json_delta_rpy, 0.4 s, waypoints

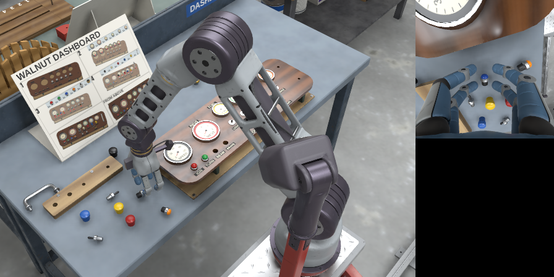R 717 132 46, 0 0 -100, -97 25 0, 27, tips 19 -22 146, 18 22 146, -18 21 146, -18 -21 146. Base. Camera 0 626 1184, 46 -48 -74, -72 -69 0

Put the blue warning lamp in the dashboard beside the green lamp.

{"arm": {"position": {"x": 1.0, "y": 0.7, "z": -28.7}, "rotation": {"roll": 0.3, "pitch": 0.3, "yaw": 0.8}, "thumb": {"thumb_x": 0.0, "thumb_y": 0.2, "thumb_z": 0.0}, "index": {"index_x": 0.0, "index_y": -0.1, "index_z": -0.1}, "middle": {"middle_x": 0.0, "middle_y": 0.1, "middle_z": 0.0}, "ring": {"ring_x": 0.0, "ring_y": 0.4, "ring_z": 0.0}}, "base": {"forward": 0.1, "left": -0.1, "turn_left": 0.0}}
